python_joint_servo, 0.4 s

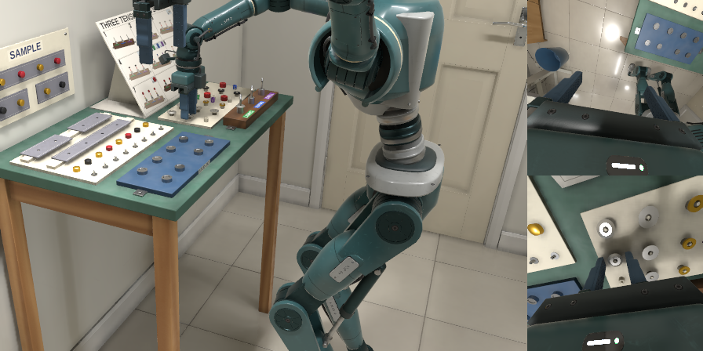R joints 96 10 -113 72 -77 71 -120, 524 -31 887, 0 0 -100, -3 -100 0, 36. L joints 10 130 1 94 130 -98 4, 333 464 1205, 0 0 -100, 0 -100 0, 110. Torso joints 386. Base. Camera -126 1332 1466, 26 -85 -45, -95 -32 5
right.servo_j([1.680, 0.176, -1.974, 1.258, -1.342, 1.239, -2.090])
right.gripper.move(0.036)
left.servo_j([0.167, 2.264, 0.015, 1.638, 2.274, -1.704, 0.063])
left.gripper.move(0.110)
torso.move(0.386)
base.move(0.000, 0.000, 0.000)

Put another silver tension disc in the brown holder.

right.servo_j([1.680, 0.176, -1.974, 1.257, -1.341, 1.240, -2.091])
right.gripper.move(0.021)
